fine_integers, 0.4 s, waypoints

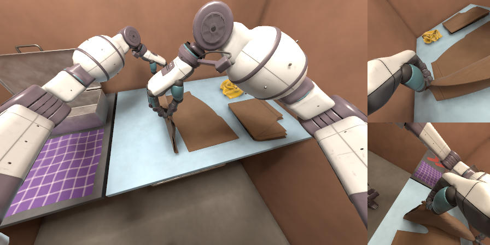R 503 69 1117, 1 0 -100, -23 97 0, 0, tips 19 54 151, 25 71 154, 6 68 153. L 903 180 1009, 0 0 -100, -48 88 0, 0, tips 18 -58 149, 29 -65 153, 5 -70 155. Base. Head 3 49. Camera 209 4 1405, 66 3 -75, 5 -100 0
50288,6939,111662,-3608,31098,37,0,1911,5407,15073,2536,7092,15404,583,6753,15299,90251,18005,100897,-7744,30439,30,0,1762,-5835,14896,2875,-6503,15301,538,-6974,15457,0,0,0,483,8511

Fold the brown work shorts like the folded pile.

50788,5267,111917,-3617,31116,-58,0,2574,8487,13554,2889,4630,14314,675,5748,14779,90584,17055,101041,-7744,30412,26,0,2617,-8445,13540,2897,-4480,14303,678,-5631,14807,13,2,-1,481,8511
